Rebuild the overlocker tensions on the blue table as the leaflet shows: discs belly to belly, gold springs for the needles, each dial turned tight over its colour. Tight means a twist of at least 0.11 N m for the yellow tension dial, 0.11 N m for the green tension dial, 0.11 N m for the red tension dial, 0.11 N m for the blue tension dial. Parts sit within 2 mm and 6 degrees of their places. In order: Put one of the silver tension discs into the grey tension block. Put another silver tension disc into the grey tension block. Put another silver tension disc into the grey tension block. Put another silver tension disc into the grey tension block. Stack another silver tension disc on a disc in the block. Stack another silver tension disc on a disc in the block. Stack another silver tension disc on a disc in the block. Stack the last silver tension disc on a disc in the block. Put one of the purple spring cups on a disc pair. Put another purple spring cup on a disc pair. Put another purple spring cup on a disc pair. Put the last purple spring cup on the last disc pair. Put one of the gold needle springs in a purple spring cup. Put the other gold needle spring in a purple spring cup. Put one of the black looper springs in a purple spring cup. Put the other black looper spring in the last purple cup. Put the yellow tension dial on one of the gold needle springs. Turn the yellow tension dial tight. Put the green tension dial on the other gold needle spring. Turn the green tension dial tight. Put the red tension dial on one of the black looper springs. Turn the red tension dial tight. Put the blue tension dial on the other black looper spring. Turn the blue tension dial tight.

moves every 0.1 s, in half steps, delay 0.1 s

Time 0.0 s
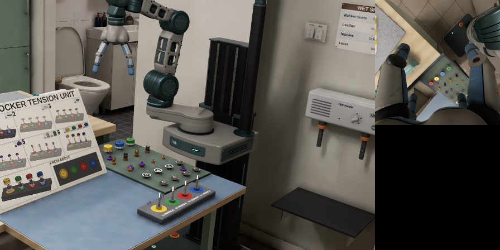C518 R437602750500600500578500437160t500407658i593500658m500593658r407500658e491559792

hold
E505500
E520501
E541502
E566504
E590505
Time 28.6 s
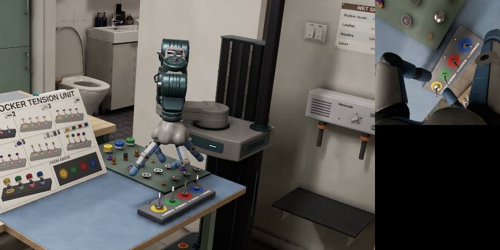C518 R497649624501600500561500420038t500472627i624500638m500528627r376500638e495571698

R522510604502500497500
R520518600502502497500
R517530588
R512542568504500498500
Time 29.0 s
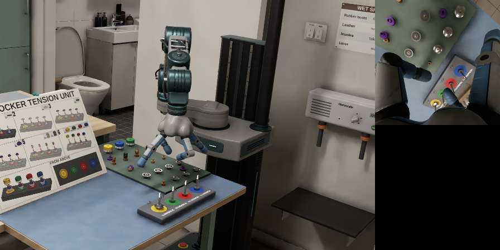C518 R501651646502600501560499420038t500472627i624500638m500528627r376500638e497563715

R508546545
R504544524
R502536510
R500526503
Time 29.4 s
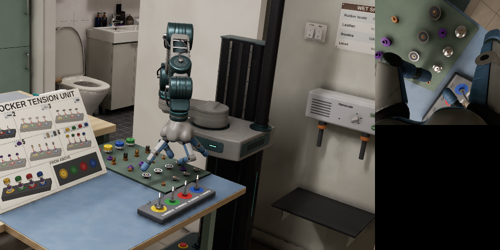C518 R503660654502600502560500420038t500472627i624500638m500528627r376500638e498564717

R500518500
R500512500
hold
hold
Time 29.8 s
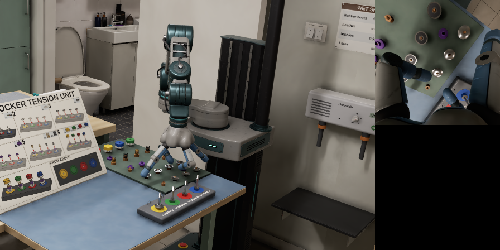C518 R503664654503600502560500420038t500472627i624500638m500528627r376500638e498565716

hold
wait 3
R500508500e502508501
R500518500e503514500
R500530500
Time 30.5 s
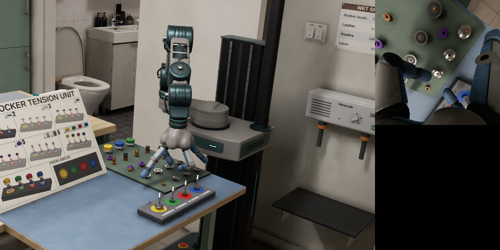C518 R503666654503600502560500420038t500472627i624500638m500528627r376500638e498566716

R500534500
R500534500
R500528500
R500520500
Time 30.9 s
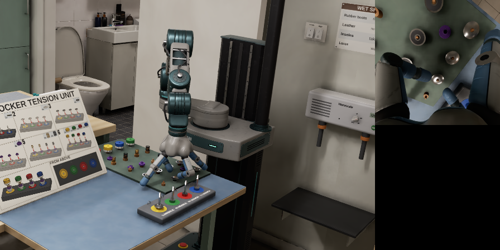C518 R503673654503600502560500420038t500472627i624500638m500528627r376500638e498569714

R500514500
R500508500
hold
hold
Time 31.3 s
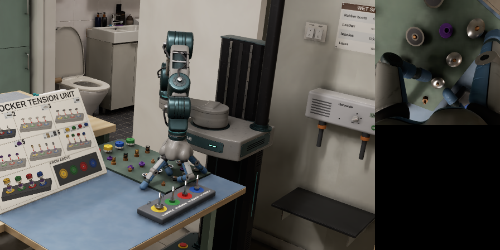C518 R503675654503600502560500420038t500472627i624500638m500528627r376500638e498570713

hold
Rt500505500m500495500
hold
Rt500505500m500495500
Rt500505500m500495500
Rt500505500m500495500
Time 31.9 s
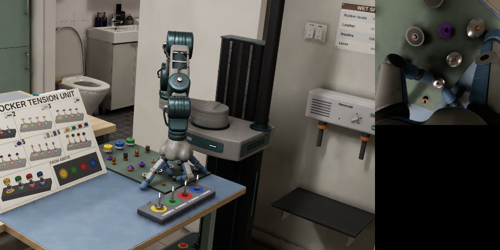C518 R503675654503600502560500420028t500477627i624500638m500524627r376500638e498570713

Rt500505500m500495500
Rt500505500m500495500
Rt500501500m500499500
Rt500500499i498500501m500499499r502500502
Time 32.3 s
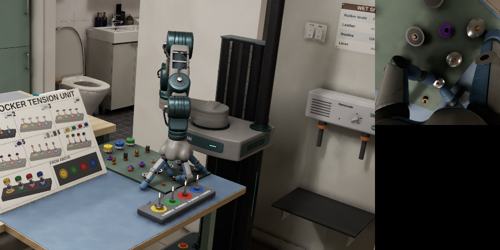C518 R503674654503600502560500420017t500482628i624500638m500519627r376500638e498570713

Rt500502499i496500504m500497498r504500504
Rt500502499i494500505r506500505
R500500500i493500506r507500505
R500496500r507500505
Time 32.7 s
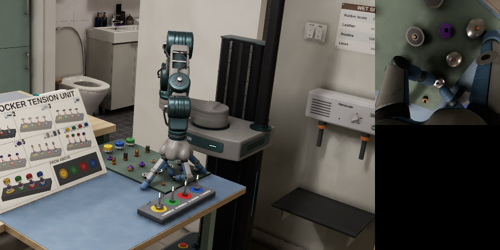C518 R503674654503600502560500420017t500483627i621500640m500518627r380500641e498570713

R500490500i493500505r507500505
R500482500i493500505r504500504
R500476500i494500505r504500503
R500466500i494500504r505500504
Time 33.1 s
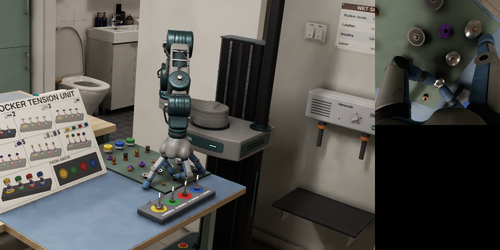C518 R503672654503600502560500420017t500483627i614500646m500518627r386500646e498568714

R500452497r503500502
R498436486i499500500r503500502
R498424470i499500500
R498428448499500502500
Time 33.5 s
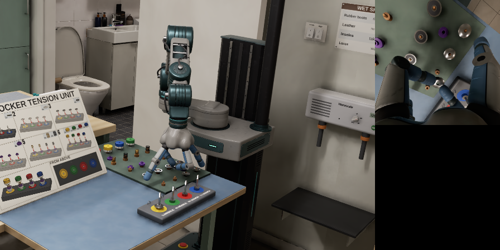C518 R503660652503600502560500420017t500483627i610500649m500518627r390500649e497564716

R499440425e496516453
R498460406499498502500
R496480397
R495496394
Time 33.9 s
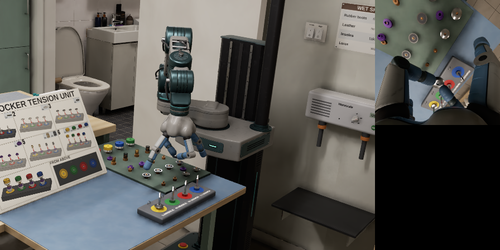C518 R503649636502600501561500420017t500483627i609500649m500518627r390500649e496568703

R495506394499500502500
R496514402498498503500
R498522416
R499528438
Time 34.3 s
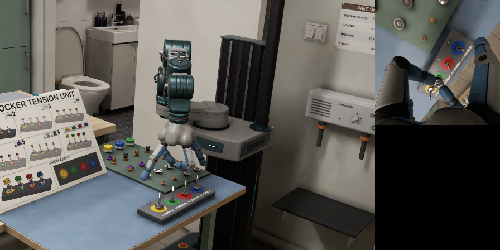C518 R502650615501600501561501421017t500483627i609500649m500518627r390500649e497577684

R497534459
R498532478
R499524492
R500516497
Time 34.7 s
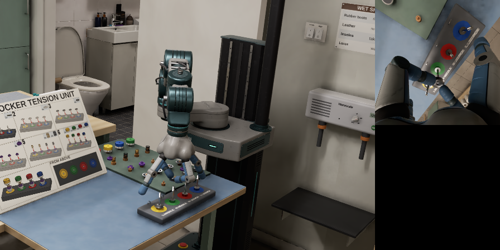C518 R502657608501600501561500421017t500483627i609500649m500518627r390500649e498581678

R500512500
R500508500499500502500
hold
hold
